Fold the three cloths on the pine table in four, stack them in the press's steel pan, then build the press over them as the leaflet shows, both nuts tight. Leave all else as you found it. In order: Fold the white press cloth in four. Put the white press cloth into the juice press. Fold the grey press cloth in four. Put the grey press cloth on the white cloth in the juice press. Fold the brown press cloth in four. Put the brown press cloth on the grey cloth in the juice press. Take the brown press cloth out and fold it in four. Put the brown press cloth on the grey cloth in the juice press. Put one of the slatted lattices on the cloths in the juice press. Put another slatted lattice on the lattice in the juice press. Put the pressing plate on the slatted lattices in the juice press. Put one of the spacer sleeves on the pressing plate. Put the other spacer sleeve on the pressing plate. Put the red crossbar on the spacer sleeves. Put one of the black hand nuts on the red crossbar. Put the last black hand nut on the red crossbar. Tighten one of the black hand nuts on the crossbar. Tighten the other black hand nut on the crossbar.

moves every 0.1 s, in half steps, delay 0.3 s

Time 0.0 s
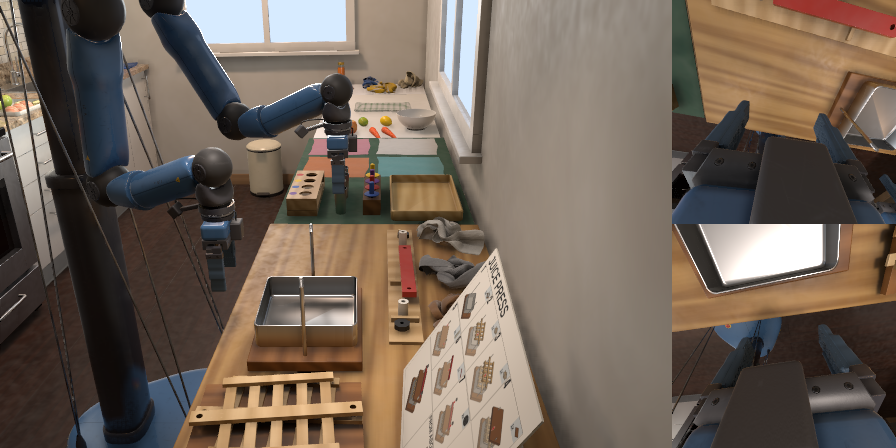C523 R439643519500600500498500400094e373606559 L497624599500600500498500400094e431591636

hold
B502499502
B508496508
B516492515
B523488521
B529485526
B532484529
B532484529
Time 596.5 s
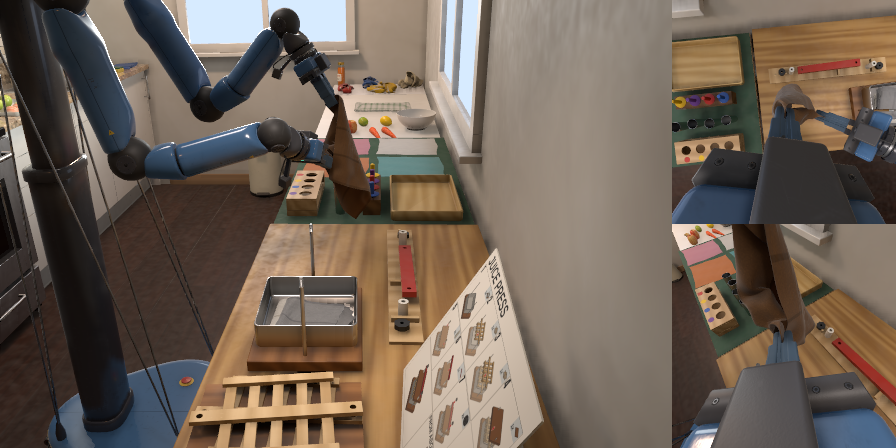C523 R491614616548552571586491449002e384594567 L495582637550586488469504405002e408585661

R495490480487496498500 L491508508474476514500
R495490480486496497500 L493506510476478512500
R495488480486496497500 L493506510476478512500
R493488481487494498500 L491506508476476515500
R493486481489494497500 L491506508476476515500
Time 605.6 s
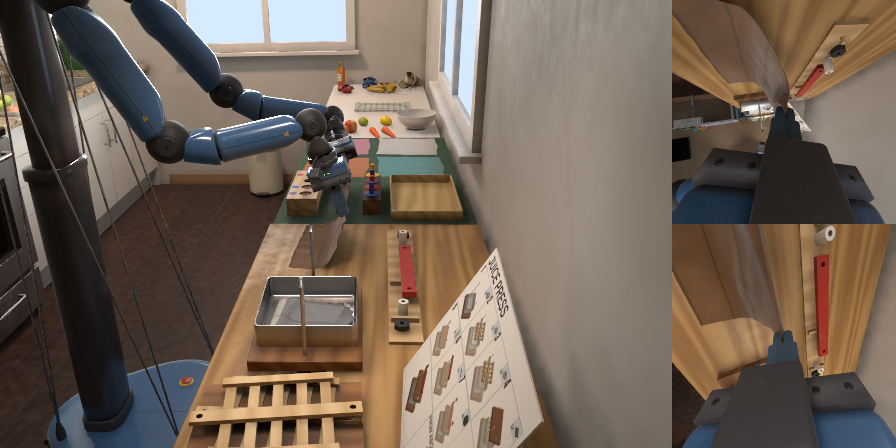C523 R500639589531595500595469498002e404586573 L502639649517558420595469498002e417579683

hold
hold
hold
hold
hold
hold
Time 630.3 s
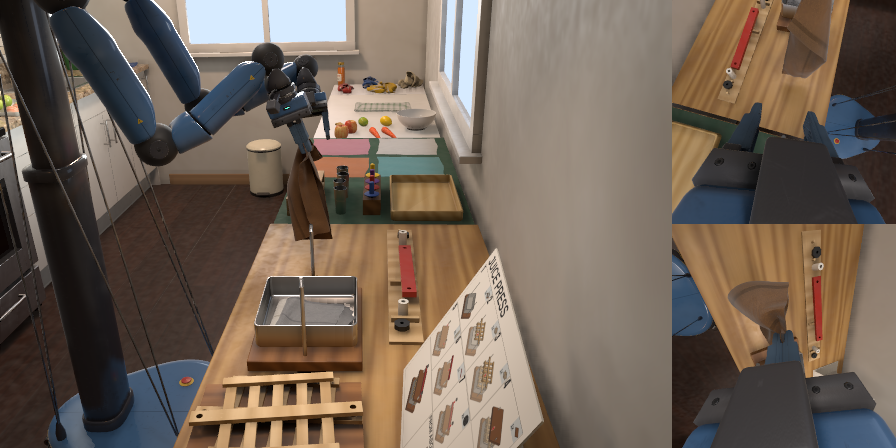C523 R478603604534594500594466497003e395589578 L481610658512574433401511494061e399589681

hold
hold
hold
hold
hold
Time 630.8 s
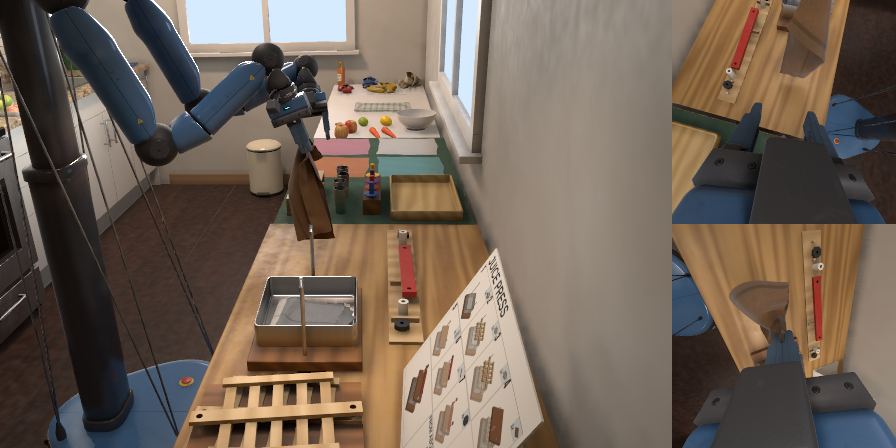C523 R479603604534594500594466497003e395589578 L481610658512574433401511494061e399589681

hold
hold
hold
hold
hold
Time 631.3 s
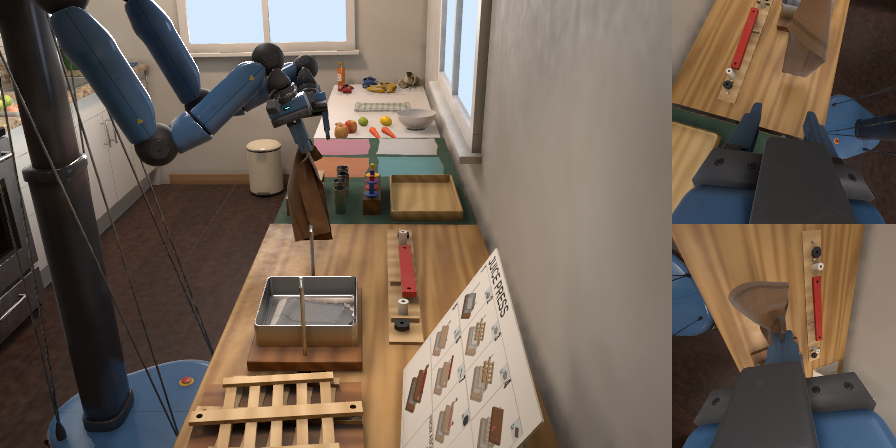C523 R478603604534594500594466497003e395589578 L481610658512574433401511494061e399589681

hold
hold
hold
R500500500496492501500
R500500500493484501500 L499500501499500501503
R500498500492480500500 L499500501496500501500
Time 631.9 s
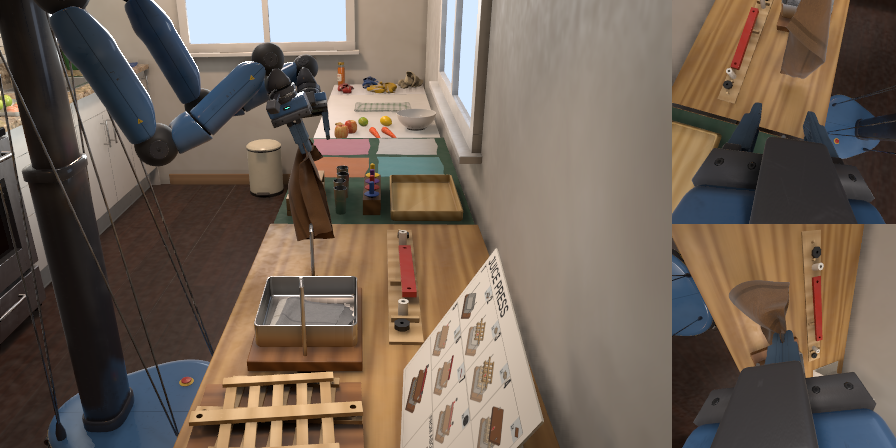C523 R478603604534594500594466497003e395589578 L481610658512574433401511494061e399589681

R500498500489476500500 L499500501497500500505
R501498501487470501500 L497500503497500500500
R501500501487468501500 L499498504496502501500
R501500499486468500500 L499498504496502501500
R501500499486468500500 L499500501496500501504
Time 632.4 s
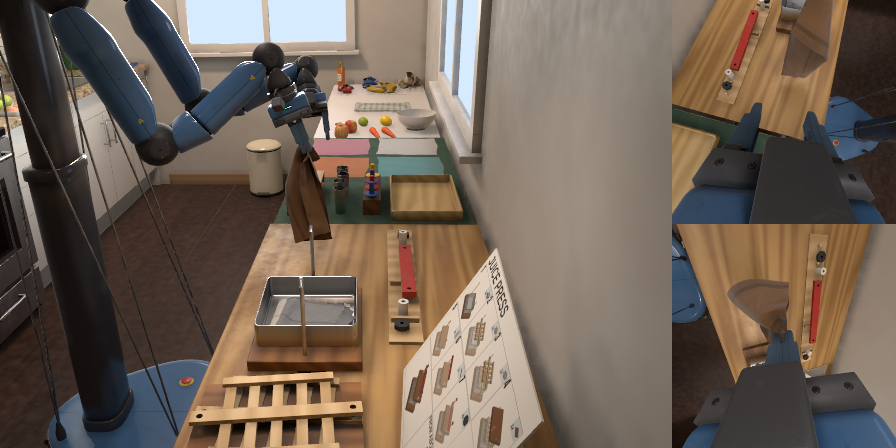C523 R479603604534594498593467514003e396589579 L481611658511572432401510494066e399589681

R503500500487468501500 L499500501496500501500
R503498500486468503500 L497500503496500501503
R501498499484470501500 L497498503496502501500
R500500500486470500500 L499500501496502501500
R500500500487468501500 L500500503497500500500
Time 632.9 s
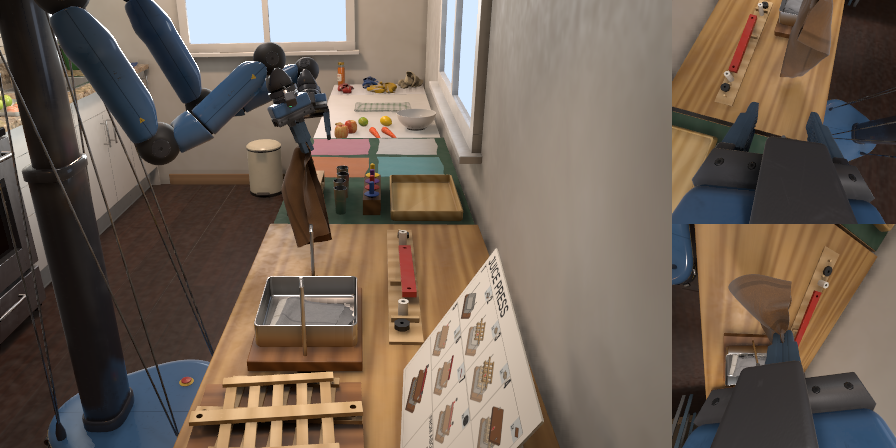C523 R479603604534594497584471546003e396589579 L480611659510570429401509494070e399589682

R501498499487468501500 L499498504496500499504
R503498500486468500500 L497498503494500500500
R501500501486468500500 L497500503496500501500
R500500500487472501500 L499500501497502503500
R500500500490476501500 L499498501496502501503
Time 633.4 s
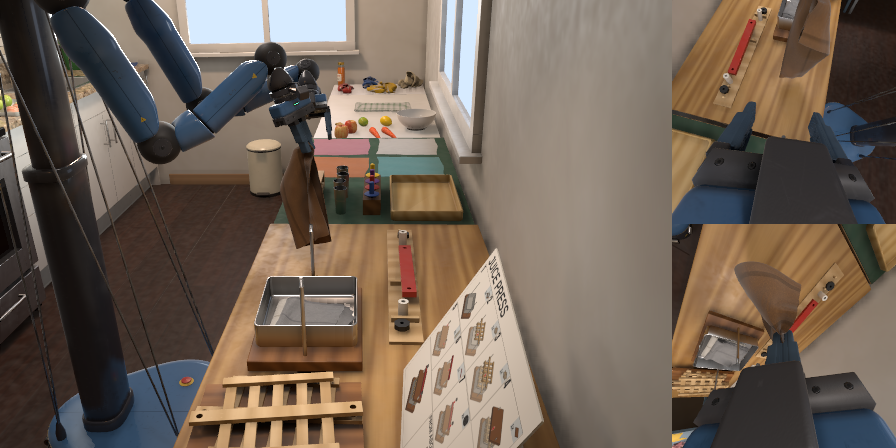C523 R480603604534594494564481575003e397589580 L480610660509566426400508495077e399589683

R501498501493482501500
R500498500494486500500
R500500500497492500500 L500500500
R499500499
hold
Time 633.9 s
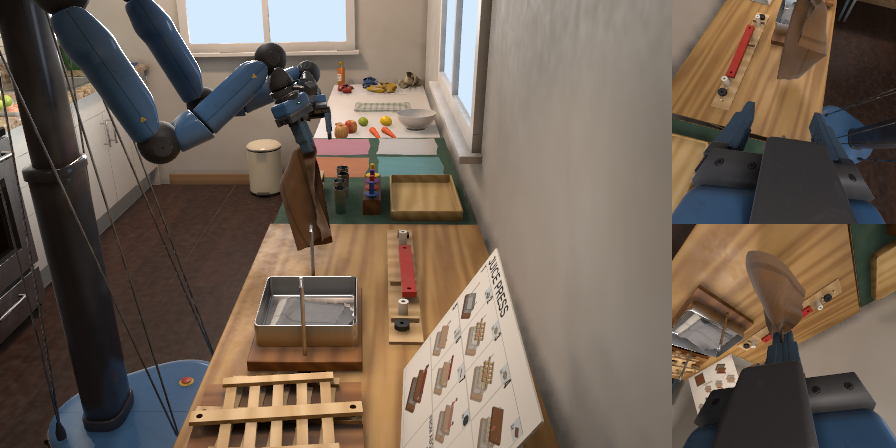C523 R480603604535593493546490588003e397589580 L480610660508564424400507495080e400589683

hold
hold
hold
hold
hold
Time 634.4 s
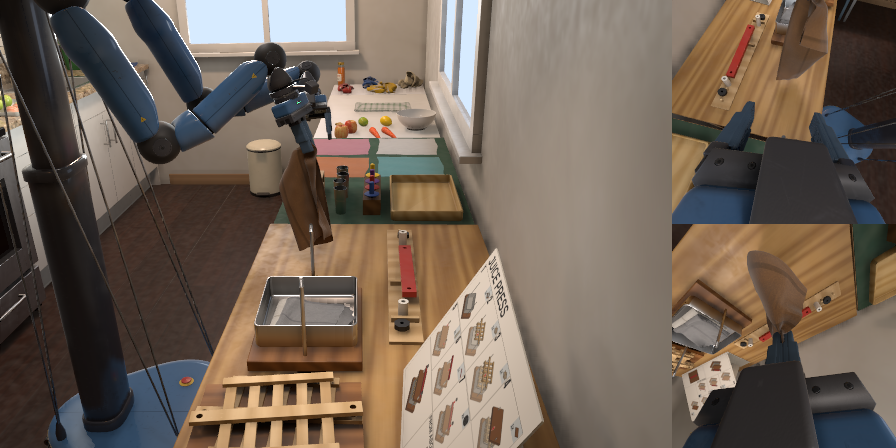C523 R480603604536593493543491590003e396589580 L480610660508564424400507495080e400589683

hold
hold
hold
hold
hold
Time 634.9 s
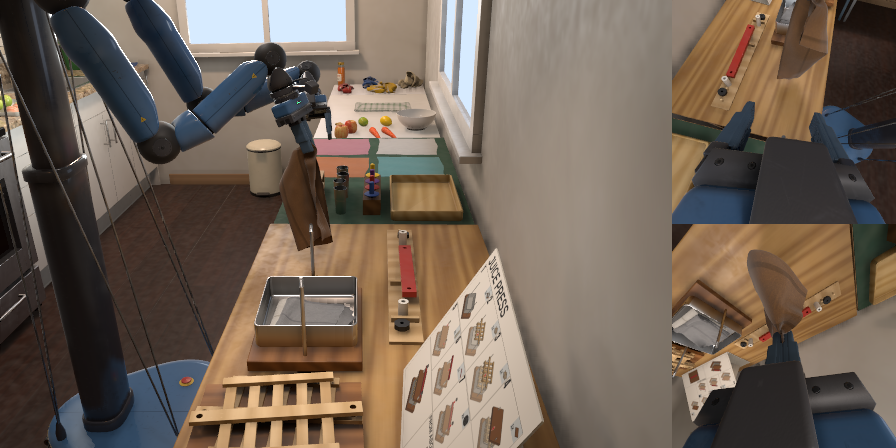C523 R480603604535593493543491590003e396589580 L480610660508564424400507495080e400589683

hold
hold
hold
hold
hold
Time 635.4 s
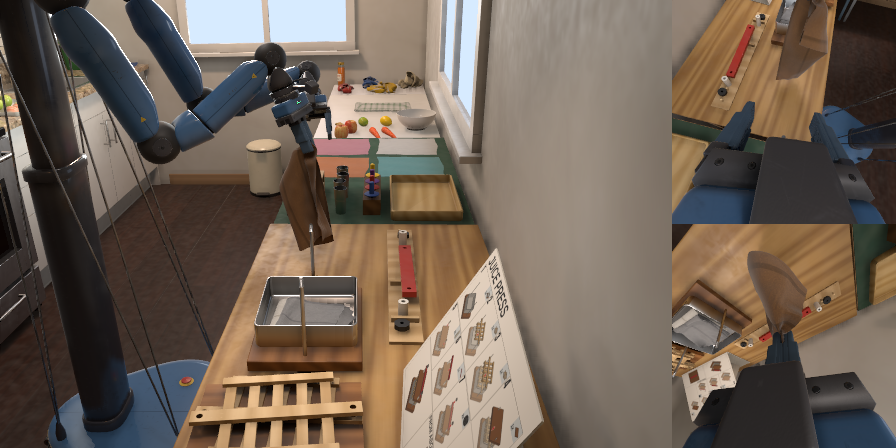C523 R480603604535593493543491590003e396589580 L480610660508564424400507495080e400589683

hold
hold
R497500500496496499500 L503502500500504500500
R496500501494490497500 L509504497500508503497
R494498500493486496500 L513506496500512503500
R493498498492482494500 L516508496501514501500
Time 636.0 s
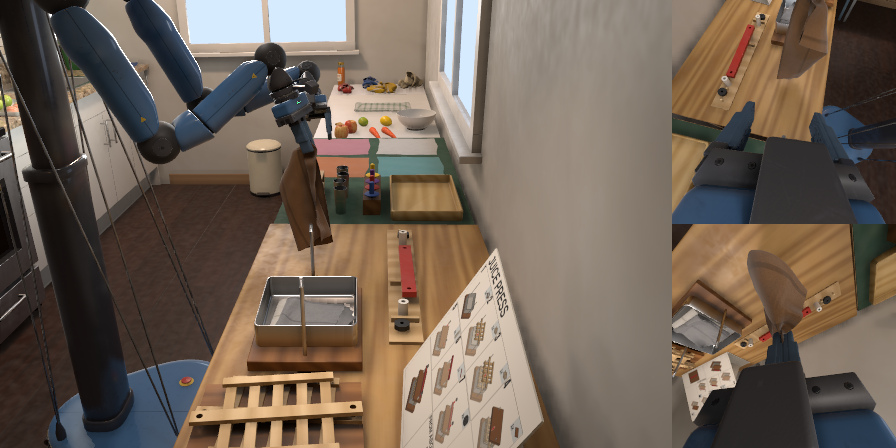C523 R480603604535593493543491590003e396589580 L480610660508564424400507495080e400589683

R492500500492480494500 L518508496501516501500
R492500500490480493500 L520508495500516503497
R492500500490478493500 L520510495500516503500
R490500501490478493500 L521510496503518503500
R490500501490478493500 L521508496503518503500
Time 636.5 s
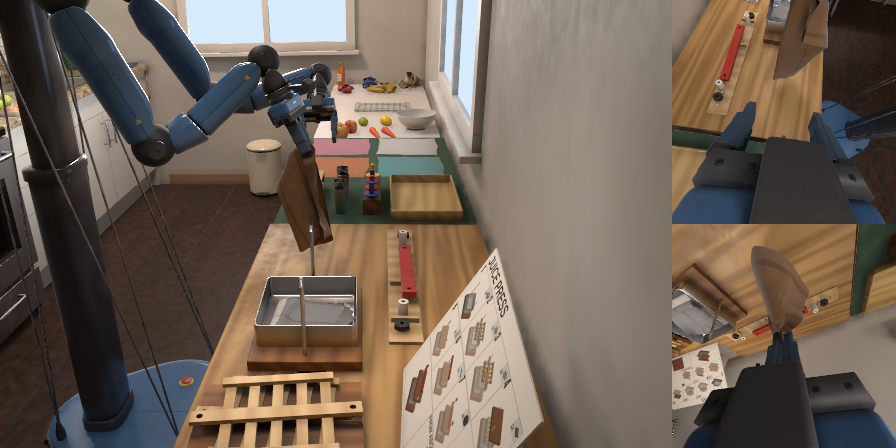C523 R478603604541591492527496596003e391591579 L484613659496564423400505509074e411583685

R490500498490478493500 L518508496500516503497
R492498500492482494500 L516508496501516501500
R492500500492484494500 L514506497501514501500
R494500500494486494500 L511504497501510501500
R496500501497490497500 L507504499501506501500
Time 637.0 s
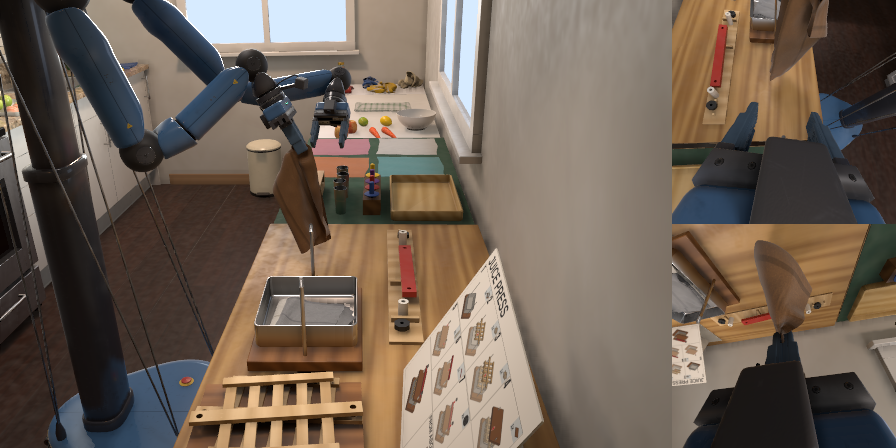C523 R476603604549587493507504600003e385593577 L490616658482564425403501525071e423574685

R497498500499496499500 L504502499
L501500501500502500500
hold
L500498500
hold
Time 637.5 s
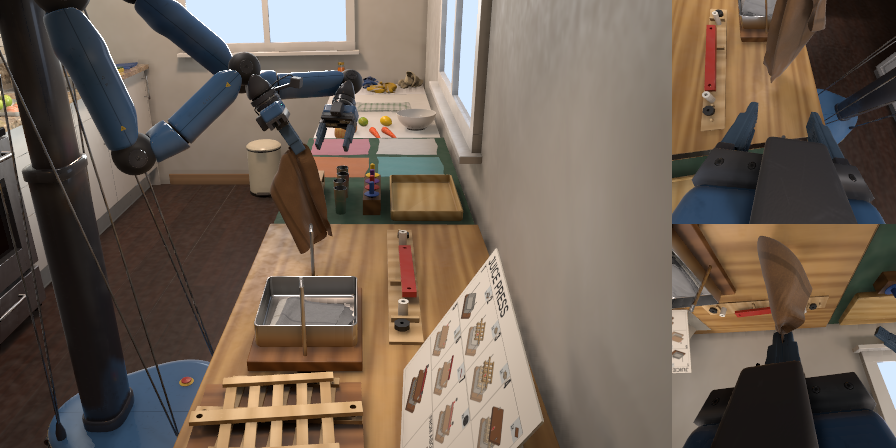C523 R475603604553585494498508600003e383594576 L492617658475564428405500532071e429569685

hold
hold
hold
hold
hold
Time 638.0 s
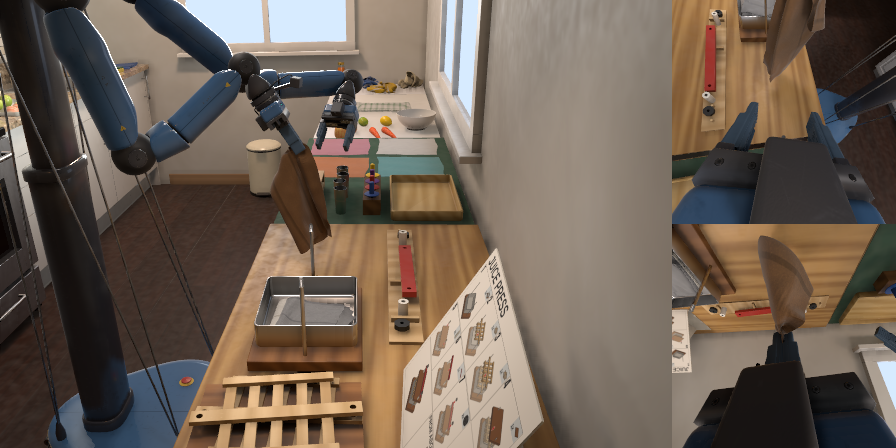C523 R475603604553585494498508600003e383593576 L492617658475564428406500533071e429569685

hold
hold
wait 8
R499500501504500501500
R499500501508500503500 L499500499500498500500
R500502500513500507500 L497502497
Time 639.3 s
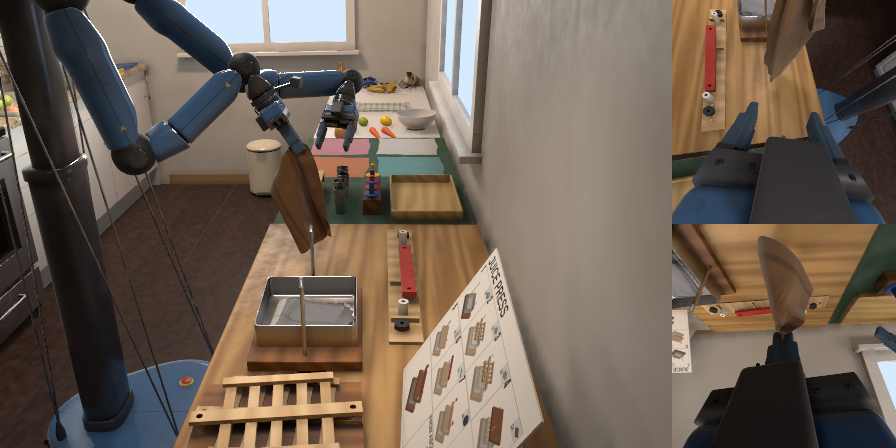C523 R475603604553585494498508600003e383593576 L492617658475564428406500533071e429569685

R500502500517500509500 L497502497500498500497
R500502503518500507500 L496500496500496500497
R500502503520500509500 L496500496
R500502503521500510500 L494500497497498500500
R499502501520500509500 L496500496497498500500
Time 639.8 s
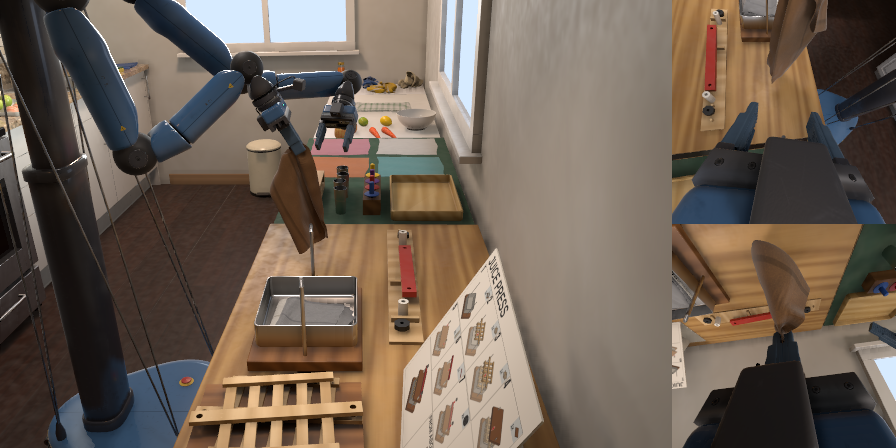C523 R475603604548588504498497600003e384593575 L492617657476564427405500531071e428570685

R499502501518500510500 L497500497499496501500
R500502503521500510500 L497500497
R500500503521500510500 L494502497500498500500
R499500501520500509500 L494502497499496499500
R499500501520500509500 L496500496
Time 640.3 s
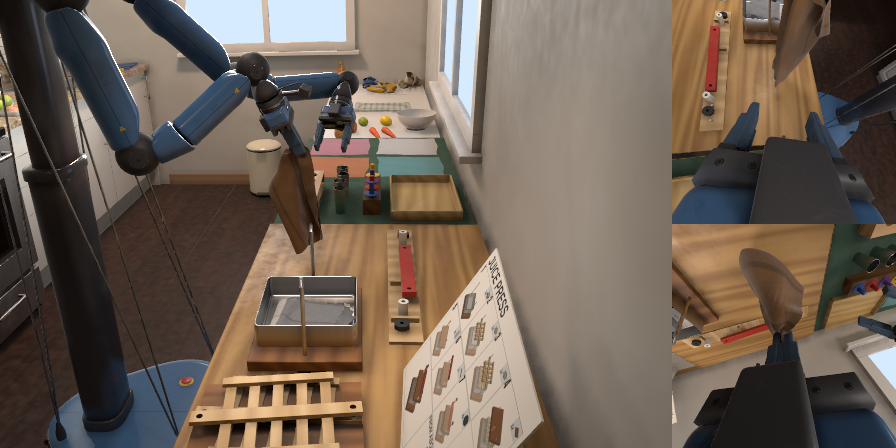C523 R475604605540589521499478598003e386593573 L491617656478563426404500528068e426572685

R500502503521500510500 L496500496499498501500
R500500503520500509500 L496500496499498501500
R500500503520500509500 L496500496500496500500
R500500503521500510500 L496500496
R499498501520500509500 L494500497499498501500
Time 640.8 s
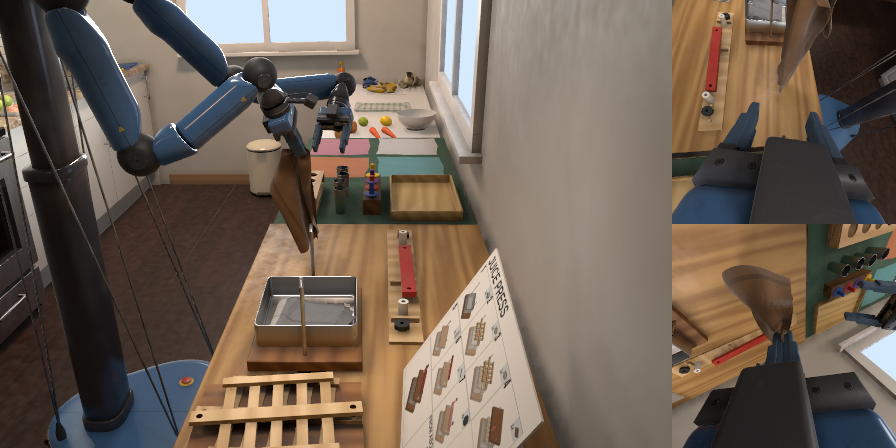C523 R475604606531587540503458591003e388593570 L489618655480562424403500526068e423575684

R499500501517500509500 L496500499497498500500
R499500501515500507500 L497502497499498499497
R500500500511502506500 L499500499500498500500
R500500500510502504500 L497500500500498500497
hold
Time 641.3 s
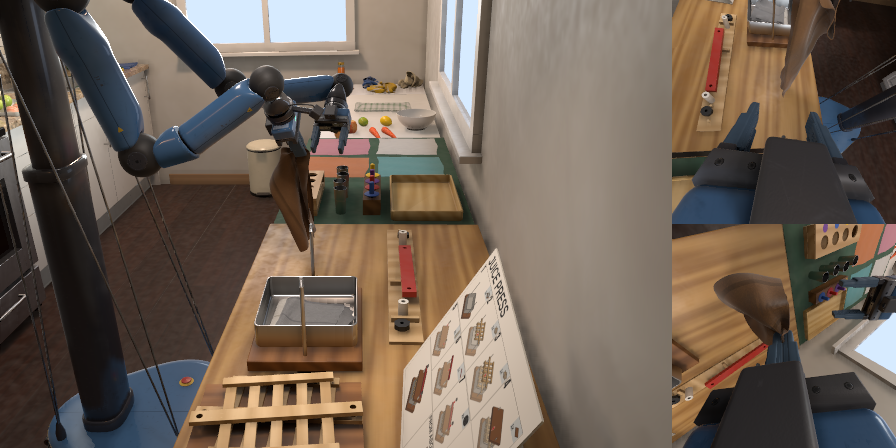C523 R475604606523581554507443582003e389592568 L489618654482562423403501523068e421577684

hold
hold
hold
hold
hold
hold
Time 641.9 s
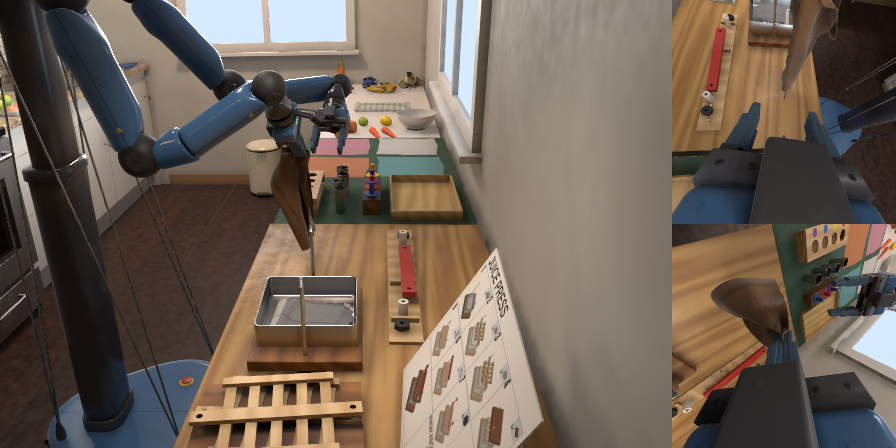C523 R475605606522579558509439579003e389592567 L488618654483562423402501522065e420577684

hold
hold
hold
hold
hold
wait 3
